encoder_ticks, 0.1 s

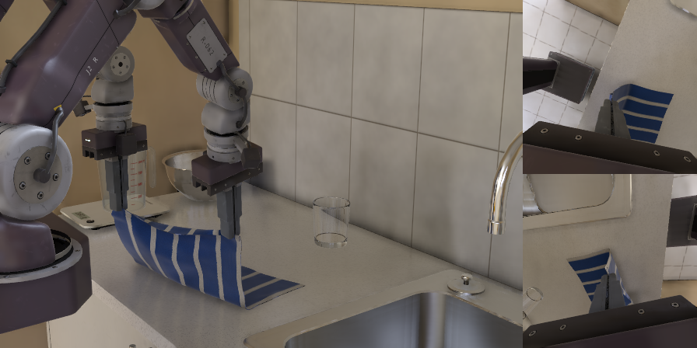R joints -18 36 102 15 31 -91, 469 -14 151, 15 19 -97, -98 -11 -18, 2. L joints 6 24 122 0 34 -85, 376 223 153, 0 0 -100, 98 18 0, 2. Torso joints 801. Camera -185 -1023 575, 56 79 -26, 81 -58 0
1839,2456,3211,2223,2398,1009,2,2118,2323,3436,2043,2430,1076,2,801

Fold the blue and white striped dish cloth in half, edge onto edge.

1837,2448,3240,2232,2377,1000,0,2113,2334,3487,2043,2369,1082,0,801
